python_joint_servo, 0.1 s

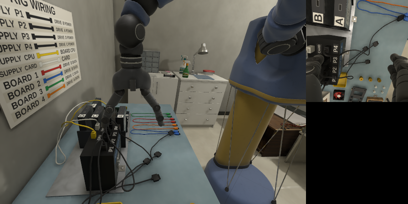R joints 128 31 107 95 51 30 42, 394 -923 984, 0 5 -100, -12 99 5, 152, tips 0 -92 176, 15 91 178, -15 90 178. Torso joints 684. Base. Camera 787 -902 1231, -91 9 -41, 7 100 7
arm.servo_j([2.236, 0.538, 1.872, 1.664, 0.884, 0.523, 0.737])
arm.gripper.move(0.152)
arm.move_thumb(0.000, -0.092, 0.176)
arm.move_index(0.015, 0.091, 0.178)
arm.move_middle(-0.015, 0.090, 0.178)
torso.move(0.684)
base.move(0.000, 0.000, 0.000)

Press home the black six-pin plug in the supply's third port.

arm.servo_j([2.232, 0.537, 1.876, 1.669, 0.882, 0.518, 0.735])
arm.move_thumb(0.000, -0.091, 0.177)
